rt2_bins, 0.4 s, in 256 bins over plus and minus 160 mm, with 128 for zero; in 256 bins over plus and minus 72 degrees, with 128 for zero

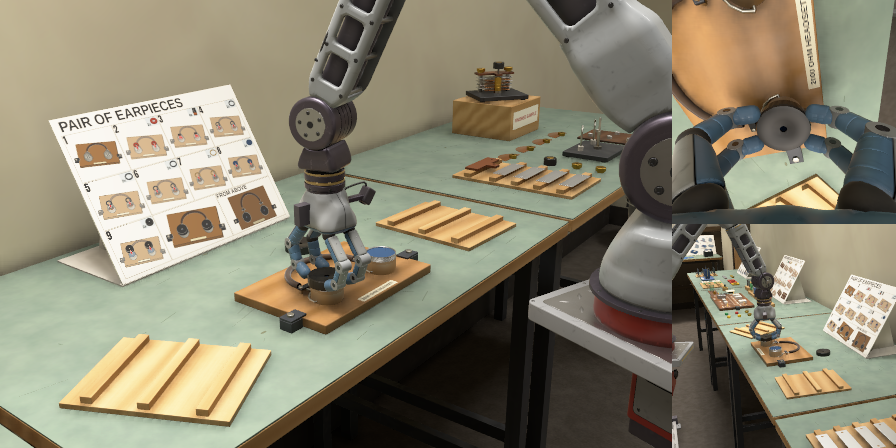R 511 -405 865, 0 -1 -100, -12 99 -1, 44, tips 18 -31 132, 18 29 131, -18 30 131, -18 -30 131. Camera 1047 501 1336, -49 -80 -34, -85 53 -2

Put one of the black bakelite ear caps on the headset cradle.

0 128 129 128 129 128 45 197 128 128 128 128 128 128 128 128 128 128 128 128
